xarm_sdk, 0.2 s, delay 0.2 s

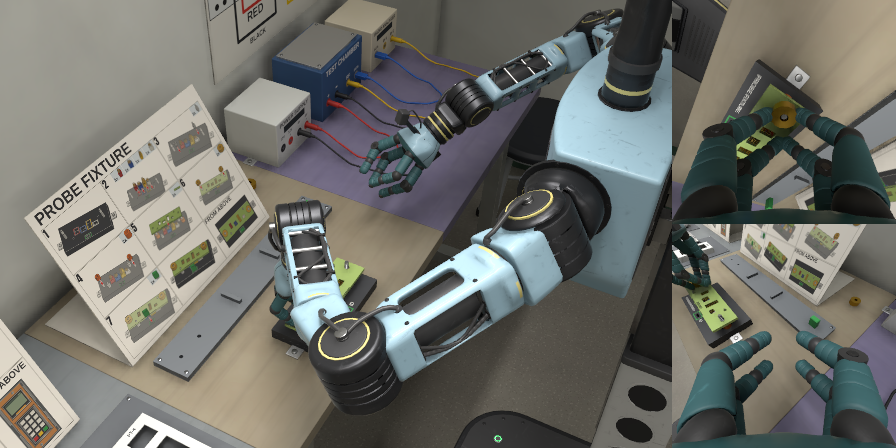R 456 -82 113, 53 63 -57, 77 -64 0, 25, tips 19 -20 131, 19 20 131, -19 21 131, -19 -21 131. L 435 223 60, 9 -11 -99, 80 60 0, 18, tips 19 17 130, 19 -17 130, -19 -6 130, -19 4 130. Base. Camera -65 999 1080, 36 -65 -67, -87 -49 0
right.set_servo_cartesian([455.6, -82.4, 113.2, -179.9, -55.1, 50.0])
right.set_gripper_position(188)
right.move_thumb(18.6, -20.4, 130.8)
right.move_index(18.6, 20.4, 130.8)
right.move_middle(-18.6, 21.0, 131.2)
right.move_ring(-18.6, -20.7, 131.1)
left.set_servo_cartesian([435.3, 222.6, 59.5, 180.0, 8.2, 126.7])
left.set_gripper_position(138)
left.move_thumb(18.6, 17.1, 129.8)
left.move_index(18.6, -17.2, 130.4)
left.move_middle(-18.6, -5.6, 130.3)
left.move_ring(-18.6, 3.6, 130.2)
base.move(0.0, 0.0, 0.0)

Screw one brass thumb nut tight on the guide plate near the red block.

right.set_servo_cartesian([455.2, -82.7, 113.2, -179.9, -55.2, 50.0])
right.set_gripper_position(186)
right.move_ring(-18.6, -20.7, 131.2)
left.set_servo_cartesian([429.4, 219.9, 59.9, 180.0, 8.2, 107.8])
left.set_gripper_position(25)
left.move_thumb(18.5, -8.8, 116.3)
left.move_index(18.6, 22.5, 104.5)
left.move_middle(-18.6, 30.6, 100.9)
left.move_ring(-18.6, -33.1, 99.6)
base.move(-0.1, 0.0, 0.0)
